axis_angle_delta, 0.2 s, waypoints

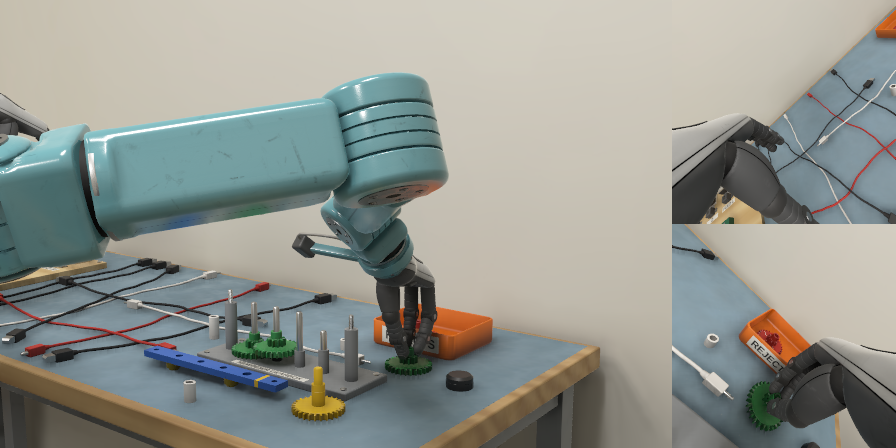R 630 -258 31, 7 0 -100, 100 1 7, 5, tips 15 36 124, 24 56 125, 7 57 125. L 459 292 206, 0 0 -100, -100 0 0, 96, tips 15 12 123, 21 -106 124, 4 -106 125. Base. Camera -269 -860 375, 77 61 -17, 62 -78 -1

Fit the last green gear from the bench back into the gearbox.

right position: -0.1 0.1 1.3; rotation: 0.00 0.00 -1.00 1.5; gripper: 0.0; thumb: 0.1 0.9 -0.3; index: -0.1 -0.3 -0.2; middle: 0.0 -0.5 -0.2
left position: 0.0 0.0 0.0
base: 0.0 0.0 0.0
